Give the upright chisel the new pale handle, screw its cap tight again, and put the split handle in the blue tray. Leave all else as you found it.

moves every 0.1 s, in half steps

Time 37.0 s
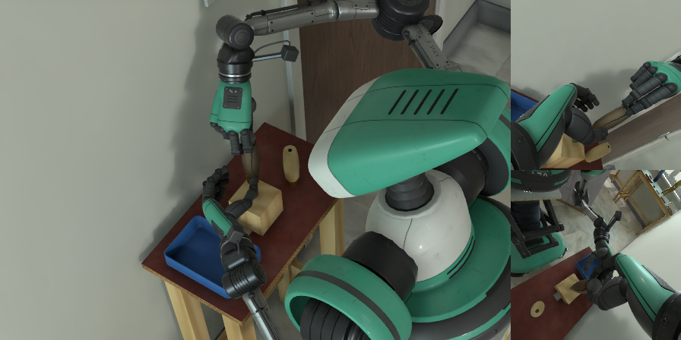C551 R467810516503599517480517403021t514529624i524566625m506564625r490542556l478542551e543774559 L461828505543500590590500457048t515485624i521422626m504421625r488421622l473419609e501863384

R504498500500390500500t501518494i499489496e436508471
R503498501500390500500t501521493i499488496m500492497r500501500
R503498501502390499500t502523492i498487496m500491497
R503498501502390499500t502524491i498486495m500490496e450478460
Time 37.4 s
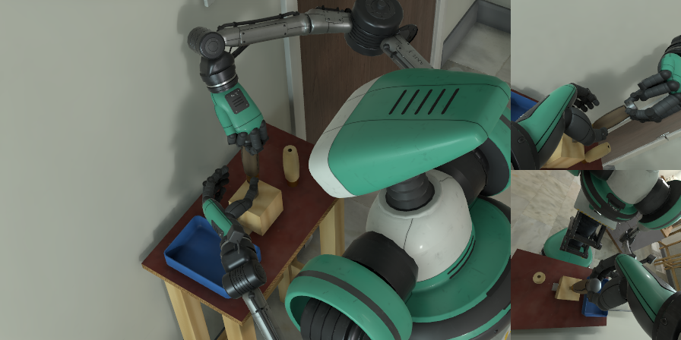C551 R467810516489599513557517420021t514529624i524566625m506564625r490543556l478542551e530776553 L461827504543500590590500457048t515485624i521422626m504421625r488421622l473419609e501863383

R502498503502390499500i498486496e470442458
R502496503502398499500e486430457
R501496502500436500500e494450471
R503498501500476500500
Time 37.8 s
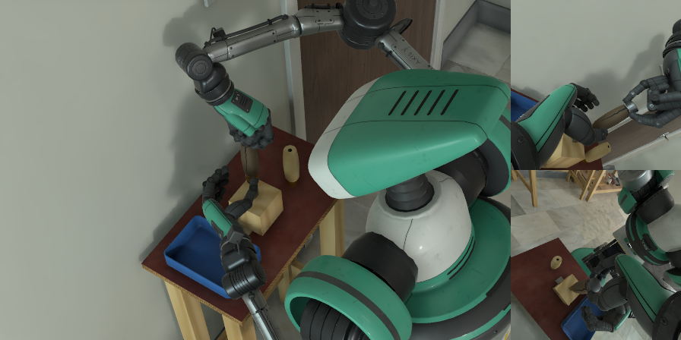C551 R467810516484599503596517476021t514529624i524566625m506564625r490543556l478542551e526765545 L461827504543500590590500457048t515485624i521422626m504421625r488421622l473419609e501863384

hold
hold
hold
Rt502516495i498491497m500493497
R500498500501502502500t500504499i500498499m500498499
